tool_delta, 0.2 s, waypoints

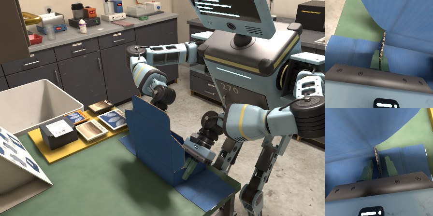R -107 667 927, -43 85 -32, -63 -2 78, 35. L 41 683 750, -54 73 -42, -61 0 79, 2. Base. Camera 1562, -2 48 88, 100 5 0

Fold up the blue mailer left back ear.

R500499476501493501505 L498499505500501500498
